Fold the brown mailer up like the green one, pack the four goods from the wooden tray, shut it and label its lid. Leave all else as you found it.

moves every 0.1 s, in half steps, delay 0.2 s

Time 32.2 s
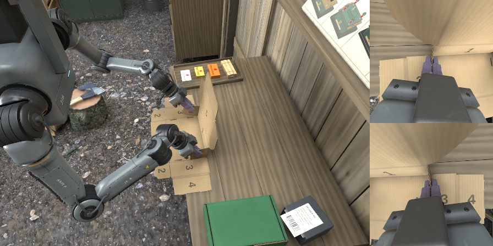C549 R505736410551584518527503404007e410706347 L500734473563577490488497401006e392700527

hold
hold
hold
hold
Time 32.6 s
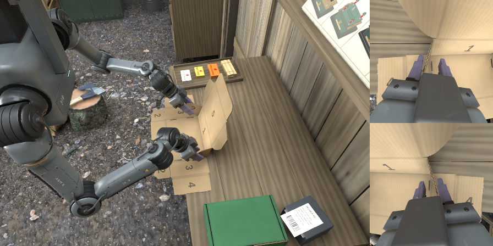C549 R505736409550584520531504405041e407708352 L500735472563577491490496401042e392700526

R498500500 L498498500
R484474497 L480476503
R464438487 L456444505
R460444487498492492500 L450448506508508492500
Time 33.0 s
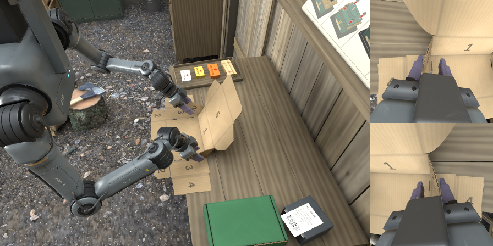C549 R504735409550585519531504405043e407708352 L500734473563577491490496401042e392700526

R468476493491480480500e472496423 L462474501517516481500
R476492497489474472500e491476344 L472490493521522475500
R478496497489472470500e501458338 L474494491521524475500
R474498501489470470500e503446356 L472494497523522473500
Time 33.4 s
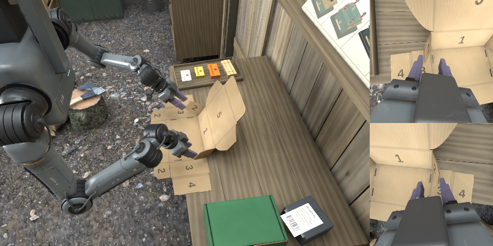C549 R497726408556580521540497408043e399710354 L491725473569572492482506402042e387697533

R470498499489470468500e510432368 L468494503523522471500e489468534
R468498491487470466500e495440396 L464496505525522471500e470490515
R468500487487470466500e474458433 L462498503527522469500
R462500489487468462500e464462445 L456498507529524465500
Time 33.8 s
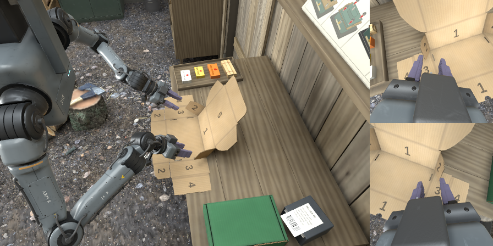C549 R491725407568568528556478420043e400699322 L484724473580559490468528409042e386685548

R449502480480460449500e454450435 L439502518539532457500
R433508462474454437500 L419508527546538447500
R422516446472454431500 L405518537548538444500
R420522438472458431500 L403526545546536445500
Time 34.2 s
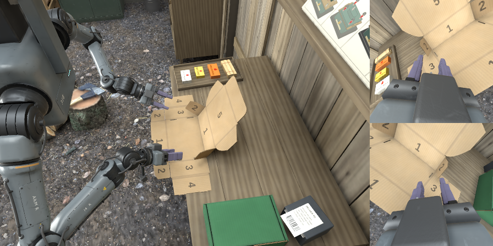C549 R481726403577548541563448443043e393688307 L472724475591537483463559429042e378682552

R426532434474464431500 L411538549544536447500
R432546436476464431500 L419554547542540451500
R443562454476460435500 L441566528541546455500
R459568477476458441500 L468570505541550461500
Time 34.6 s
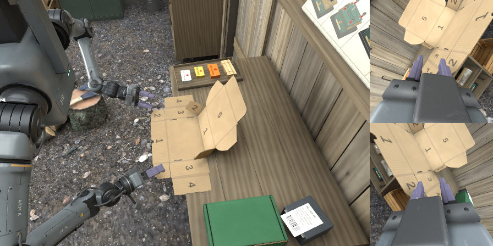C549 R464732390579517559539411474043e384674295 L452731485593508464479591465042e367673558

R484558510481460453500 L501558482535546471500
R501544532483466469500 L517542469527538481500
R505522526490480484500 L513520480514522492500
hold
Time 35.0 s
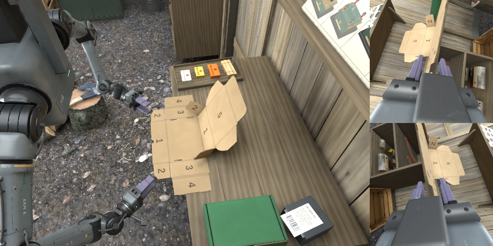C549 R456745387561500579504400497043e386678298 L446744484576499435498600496042e370675557

R496502500 L496502498
hold
hold
hold
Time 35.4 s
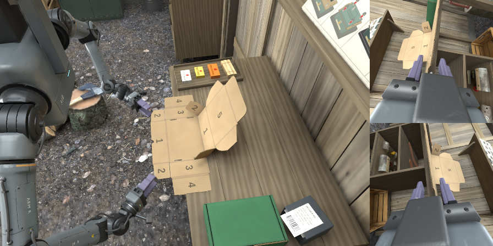C549 R457747389556500583500400500043e389680299 L447746483572500430499600500042e373676557

R502500500
L502500500
hold
hold
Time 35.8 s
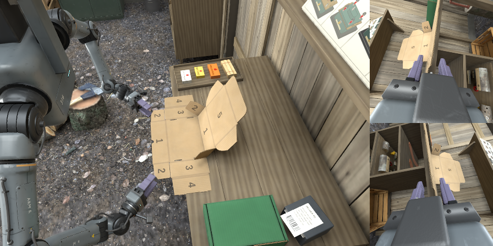C549 R457747389556500583500400500043e389680299 L447746483572500430499600500042e373676557

hold
R517500523 L519500481502500498500
R535498547500500498500 L541500463
R544498557 L553500458
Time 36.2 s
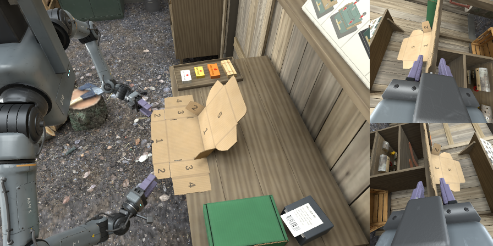C549 R457747390556500583500400500043e389680299 L448746482572501430499600500042e374676557

R538500551500498498460 L549500462500500498460
R519500529500498500460 L527500475500500500460
R506500508500500500460 L506502492500500500460
L498500500500500500500
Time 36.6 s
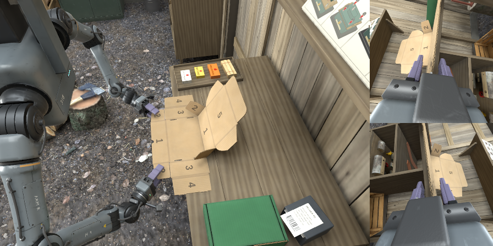C549 R466746401556499583498400499043e393686305 L458746474572499430501600500042e378681553

L498500500500500500470
R500500500500500500472
hold
R500500500
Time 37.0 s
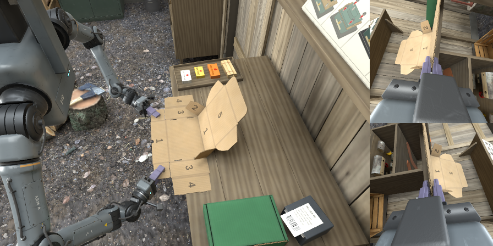C549 R466747401556499583499400499008e394686305 L458746473572500430501600501007e379681553

R500500500500500506500 L500498500498500506500
R500492500497500530500 L502492500497500530500
R502484500494500554500 L502484500494500556500e509434548
R504482500492500566500 L504480500494500568500e514422552
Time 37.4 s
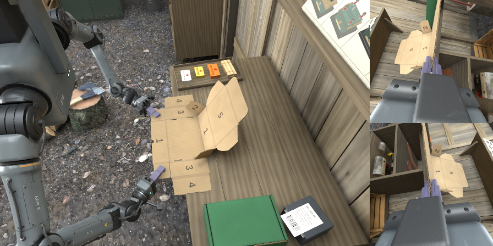C549 R466746401556501583503400499007e394686305 L458746473572502430497600500006e379681553

R506482500492498568500 L504482500494500570500
R506484500492498570500 L506482500492502570500
R508484500492498570500 L508484500492502570500
R510486502494496570500 L512486500492502570500
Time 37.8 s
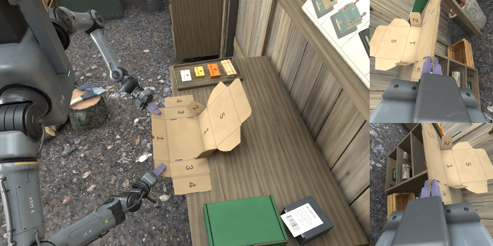C549 R467742401546536581556417505007e399672294 L460741473561537430444583494006e382663564

R514488502494496570500 L514488500490502570500
R514490504494496570500e565492516 L516490501490502570500
R516492503496498570500 L516490501490502570500
R518494503496498572500 L518494501490502570500
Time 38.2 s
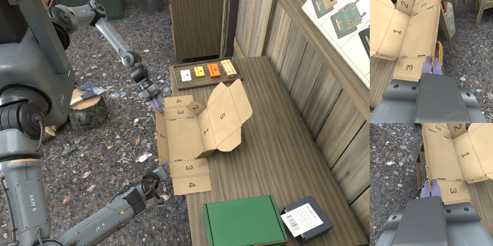C549 R470739401525556579586450508007e407668293 L462739474540557428414549491006e386657566

R518496501496500570500 L518496499490500570500
R516496503496506564500 L518496501492494564500
R514500504496512558500 L516500501494488558500
R510504504494514554500 L512504502496486556500e555508472
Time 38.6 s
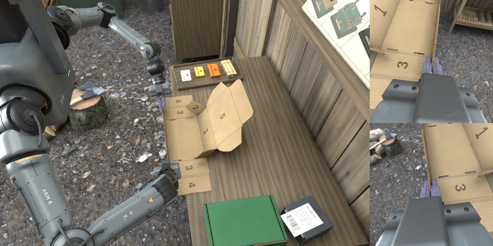C549 R473738402493565576600500509007e422670301 L466738474509565424401500489006e399658562

R510504502492514554500 L512504500498484556500
R512502502490514554500 L512502502502486554500
R512504504488514552500e554494548 L512504500502486554500
R510506504486516550500e555478540 L510506500506484554500
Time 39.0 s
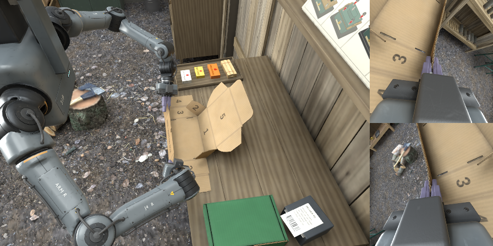C549 R476739402474562574591541498007e433673311 L468738474490563423411459478006e411661556

R510504504482518549500e555468536 L508504500510484552500
R510506504478516549500e557466544 L508506498512484552500
R508506502477514545500e553468546 L508506498511486548500e557492454
R506502502487508526500e533480531 L504502498507494530500e541486471
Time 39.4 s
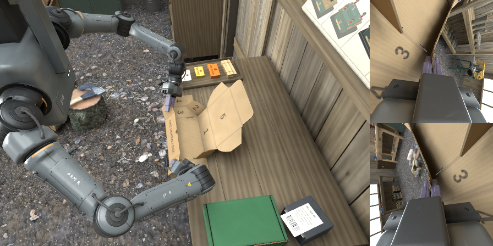C549 R478739402460558570568571481007e445669320 L471739474475559423437430466006e423662548

R500502500496500506500 L500500500502500506500
R492504498507490482500e491492478 L490502500497512480500
R486502496513480462500e481488461 L484500502495522460500
R482500495503468454500e489480468 L480500505507534456500
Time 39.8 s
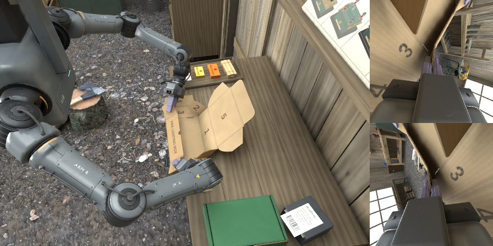C549 R479740403455557568557577473007e452664326 L472739474470558424449423461006e430661542

R482502491487460452500 L484500506523542457500
R488502490477458453500 L488500508533542459500
R488502490470460451500 L488502508539540459500
R488504490466464449500 L484504508543536459500
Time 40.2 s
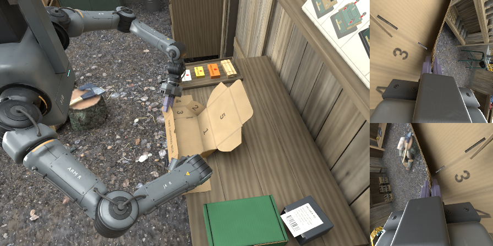C549 R476740401462571559583554489008e449660318 L469739475474571435420446473007e425658548

R490506490464466449500 L486504506545532457500
R492506492462470447500 L490504506547528457500
R494504494462474447500 L496504506547526457500
R502500498473466459500 L504500504537534467500
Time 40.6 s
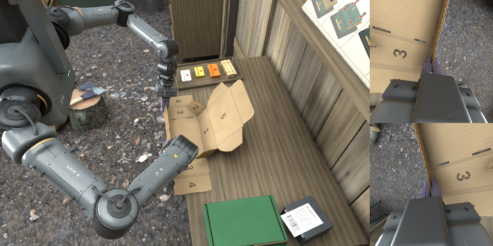C549 R474740398481593532598519503008e450655316 L466740478488593465403481483007e425652551

R510498504481458473500 L512498500525542479500
R516496507483454479500 L518498495519546483500
R516498511483452483500e529486535 L518498493518548485500
R516498515486442488500e531484539 L520498489516556492500e537486469
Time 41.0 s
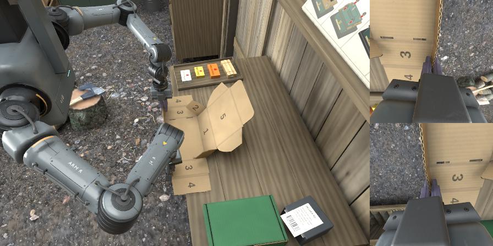C549 R476741396502599515596494527007e453652318 L467740479504599487400505508007e428650549

R521496521488434492500e531486543 L526496485514566498500e543482463
R521496525490430496500e531486547 L527496481512570500500e543484461
R519496527490430498500 L523498479510570500500
R515496530490430498500 L521498477510568500500
